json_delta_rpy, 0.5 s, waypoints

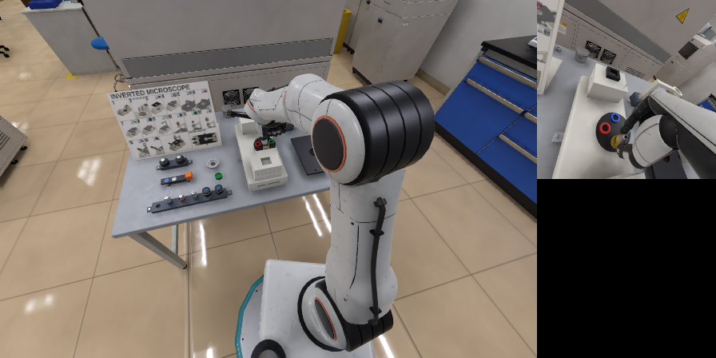R 662 225 835, -1 0 -100, 98 -18 -2, 7, tips 18 46 177, 26 85 178, 9 63 99, -14 59 88, -31 58 80. Base. Camera 15 164 1434, 59 5 -80, 9 -100 0

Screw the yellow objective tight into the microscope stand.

{"arm": {"position": {"x": -0.3, "y": 0.6, "z": -0.2}, "grip": 0.10, "thumb": {"thumb_x": 1.9, "thumb_y": -4.1, "thumb_z": -0.2}, "index": {"index_x": -0.7, "index_y": 4.1, "index_z": -0.6}, "middle": {"middle_x": 0.0, "middle_y": -0.1, "middle_z": -0.4}, "ring": {"ring_x": 0.0, "ring_y": 0.0, "ring_z": 0.2}, "little": {"little_x": 0.6, "little_y": 0.1, "little_z": -0.4}}}
